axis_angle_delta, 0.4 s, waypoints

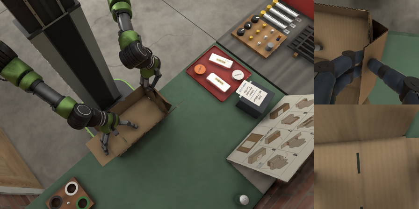R 393 -113 13, 47 -5 -88, -4 -100 4, 126, tips 0 -85 139, 12 84 141, -12 82 141. L 340 129 120, 14 -17 -98, 3 99 -16, 0, tips 0 9 144, 12 -5 146, -12 -7 146. Base. Camera 702 -136 989, -30 24 -92, 69 72 -4

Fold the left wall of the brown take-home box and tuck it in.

right position: -0.2 0.1 -0.7; rotation: 0.54 0.31 0.78 1.2; thumb: 0.0 0.1 0.1; index: 0.0 0.0 0.0; middle: 0.0 -1.3 0.6
left position: 0.2 -0.1 0.0; rotation: -1.00 0.00 0.06 0.4; thumb: 0.0 -0.2 0.0; index: 0.0 0.3 -0.1; middle: 0.0 0.4 -0.2
base: 0.0 0.0 0.0
